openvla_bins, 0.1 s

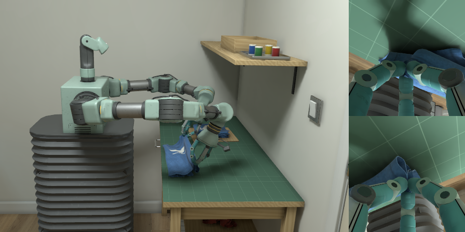R 96 195 1496, -43 88 21, -72 -20 -66, 1, tips 0 -7 147, 5 5 148, -8 6 147. L 63 99 1831, -43 88 21, 83 48 -29, 2, tips 0 8 147, 7 -6 148, -9 -6 146. Base. Camera 672, 3 -96 -28

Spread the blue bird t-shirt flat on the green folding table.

132 131 129 128 128 128 60 128 128 128 128 128 128 128 128 128 132 132 130 128 128 127 57 128 128 128 128 128 128 128 128 128 128 128 128
